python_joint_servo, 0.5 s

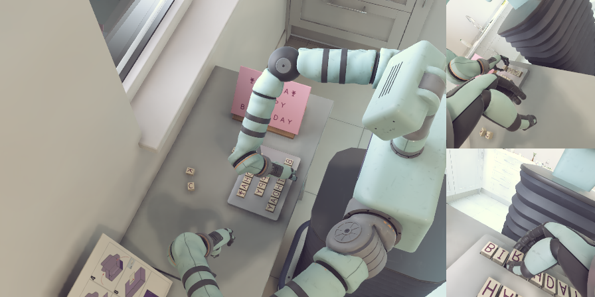R joints 95 12 -118 83 -72 88 50, 295 -53 42, -1 -40 -92, -100 2 0, 21, tips 13 22 104, 18 55 105, 3 56 105. L joints 60 81 -75 108 142 -69 -67, 365 263 117, 0 0 -100, 34 94 0, 32, tips 13 -17 104, 18 -61 105, 3 -62 105. Torso joints 288. Base. Camera 134 608 1403, 24 -43 -87, -92 -39 -6
right.servo_j([1.666, 0.207, -2.056, 1.440, -1.253, 1.539, 0.869])
right.gripper.move(0.021)
right.move_thumb(0.013, 0.022, 0.104)
right.move_index(0.018, 0.055, 0.105)
right.move_middle(0.003, 0.056, 0.105)
left.servo_j([1.044, 1.406, -1.305, 1.893, 2.486, -1.206, -1.174])
left.gripper.move(0.032)
left.move_thumb(0.013, -0.017, 0.104)
left.move_index(0.018, -0.061, 0.105)
left.move_middle(0.003, -0.062, 0.105)
torso.move(0.288)
base.move(0.000, 0.000, 0.000)

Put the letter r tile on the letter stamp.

right.servo_j([1.637, 0.193, -2.066, 1.407, -1.255, 1.533, 0.859])
right.gripper.move(0.006)
right.move_thumb(0.013, 0.024, 0.104)
right.move_index(0.018, 0.053, 0.105)
right.move_middle(0.003, 0.055, 0.105)
